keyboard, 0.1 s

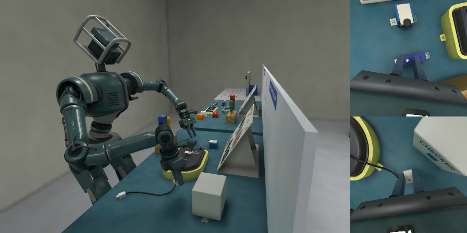R -2 449 737, 23 97 13, 49 0 -87, 21. L 101 464 1292, 35 87 -36, -72 0 -70, 25. Base. Camera 524, -1 25 97, 100 4 0

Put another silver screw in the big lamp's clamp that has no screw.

R> d3 r1 w6 q4 x3
